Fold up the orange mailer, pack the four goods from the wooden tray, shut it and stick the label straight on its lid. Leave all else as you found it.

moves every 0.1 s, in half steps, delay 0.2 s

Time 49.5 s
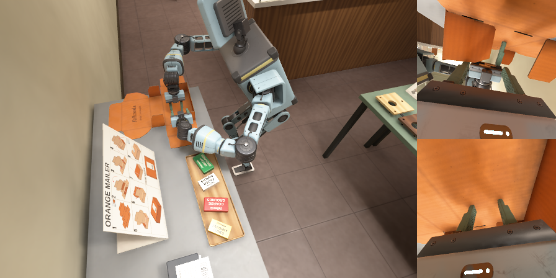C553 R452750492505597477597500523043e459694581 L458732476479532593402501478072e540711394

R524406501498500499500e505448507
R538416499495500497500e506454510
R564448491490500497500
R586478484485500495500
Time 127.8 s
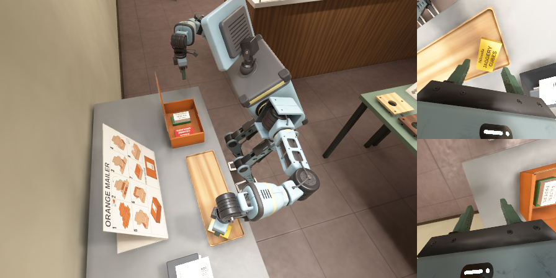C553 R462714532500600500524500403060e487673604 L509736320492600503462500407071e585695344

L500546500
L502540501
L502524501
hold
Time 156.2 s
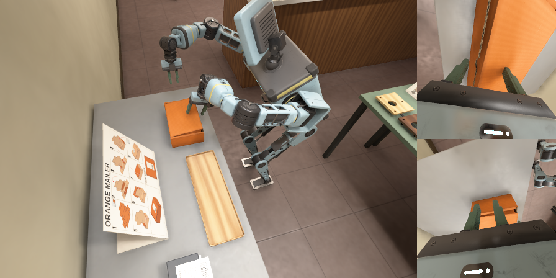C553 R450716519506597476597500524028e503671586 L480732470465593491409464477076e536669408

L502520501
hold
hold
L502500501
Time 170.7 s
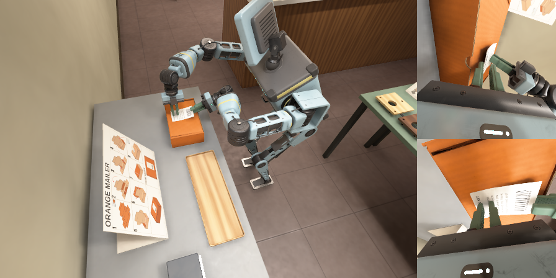C553 R454730468505597476597501524012e497679542 L476727472410537478465407491014e531696408

R499506502501500498513 L541476462501500494500
R502486501e504488500 L535462437503500486500
R513472504e505474513 L529454418504500478500
R548470510e503462544 L522448409507498472500
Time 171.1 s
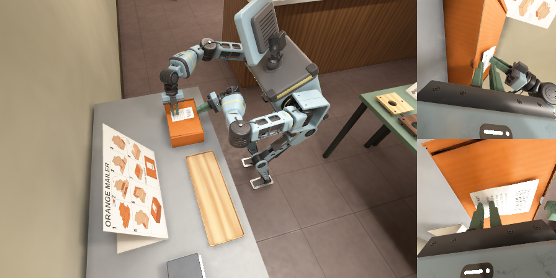C553 R454730468506597477597500524020e497679542 L484724468410538478463408491014e533695403

R572484517 L520448409509498469500
R565500518 L516450412509500469500
R545510513 L512452417507500472500
R524518505 L508464433504500478500e553474455
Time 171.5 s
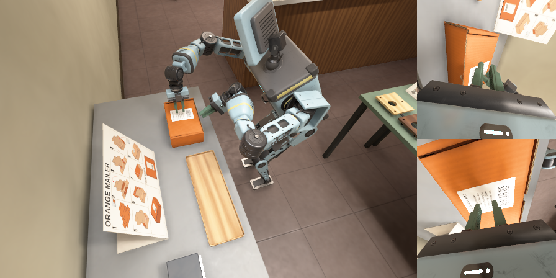C553 R461726469505597477597500524025e498672549 L489715452418553480448415487014e545688384

R510524503 L507474454503500484500
R504526502 L502488481502500492500
R499522502e498504499 L500498496
L500502500
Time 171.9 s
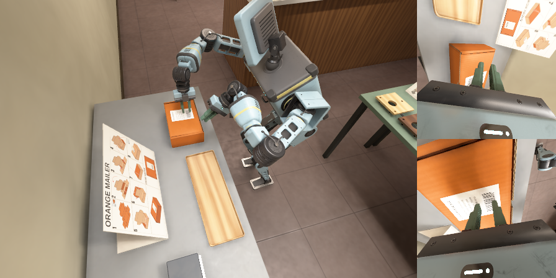C553 R469729471505597477597500524025e498673555 L492705435430570483432428483014e557683373

R497510501
hold
hold
hold
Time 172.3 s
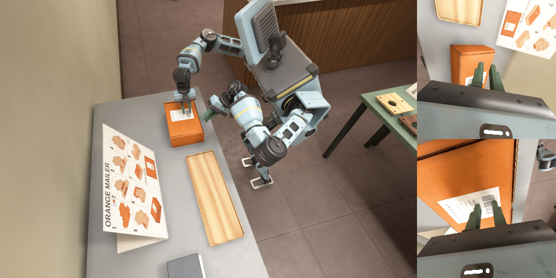C553 R469731471505597476597500524025e498673555 L492705435431570483432429483014e557683373

hold
L496502498
hold
hold
hold
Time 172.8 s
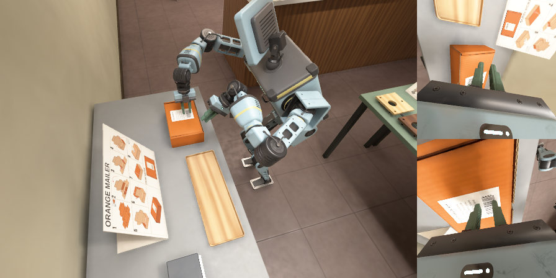C553 R469731471505597476597500524025e498673555 L492705434431570483432429483014e557683373

R497488501 L497500501500500500540
R498462504501500498540 L497500501500500500540
R496434522500500500540 L498500499500500500540
R496428549500500500540e512464539 L500500500500500500540
R494438575500500500535e513468564 L502500501500500500527
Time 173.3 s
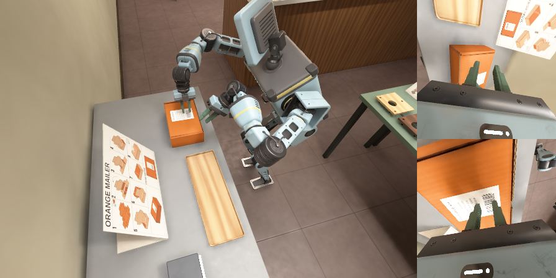C553 R469727472506597477597500524031e498671555 L492705434431570483432429483038e557683373

R493456597e513480582
R492464603e516490590
R491466605e520494587
R492464603e523494580
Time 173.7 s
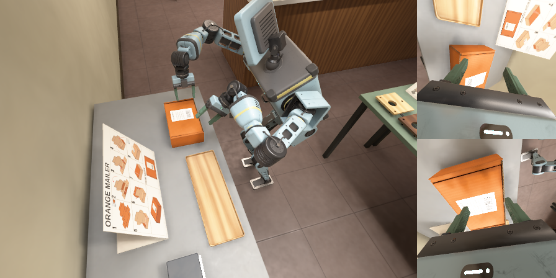C553 R468714487505597477597500524080e501665568 L492705434431570483432429483079e557683373

R493470597e525498572
R494474581e521500557
R495480560e516498539
R498488532e508500520
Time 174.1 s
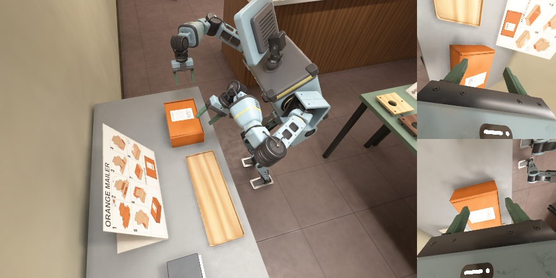C553 R466707509505597476597500524080e505664586 L492705434431570483432429483079e557683373

hold
hold
hold
hold
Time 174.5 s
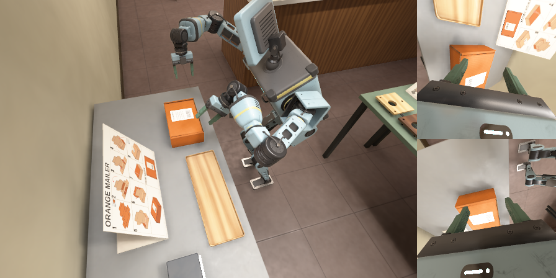C553 R466704517506597477597500524080e508664591 L492705434431570483432429483079e557683373

hold
hold
L502500501
hold
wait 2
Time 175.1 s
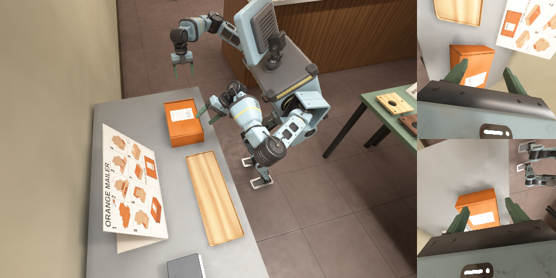C553 R466704517506597477597500524080e508664591 L492705434431570483432429483079e557683373

hold
hold
hold
hold
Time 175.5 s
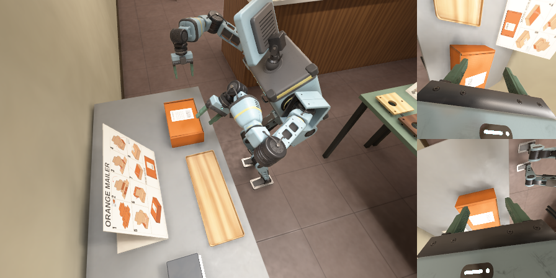C553 R466704517506597477597500524080e508664591 L492705435431570483432429483079e557683373

hold
hold
hold
hold
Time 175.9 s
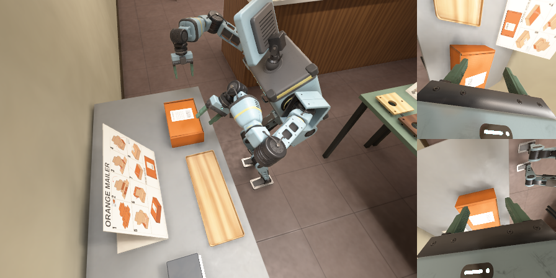C553 R466704517506597477597500524080e508664591 L492705435431570483432429483079e557683373

done
